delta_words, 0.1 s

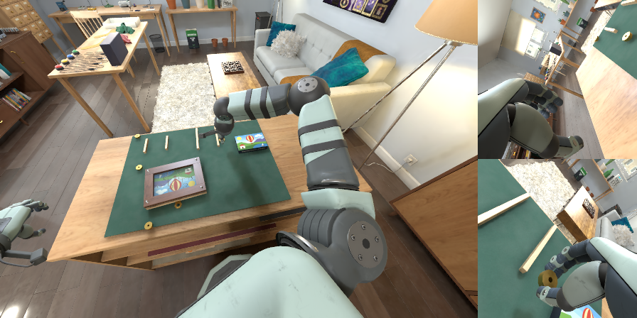R -76 524 520, -1 100 1, -15 -1 99, 19, tips 13 21 104, 21 52 106, 6 53 105, -8 34 50. L -533 442 133, -31 91 28, 27 37 -89, 47, tips 12 -10 104, 17 -69 105, 3 -69 105, -11 -69 102. Base. Head -34 52. Camera 600, 0 79 61, 100 0 0

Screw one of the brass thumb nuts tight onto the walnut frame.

R left 8 up 29 near 28 tipaway 3 ccw 2 tipleft 1 close 15t502513497i499492498m500495498r500500499 L right 0 open 1t500501501i500500500m500500501r500500500 B500500500
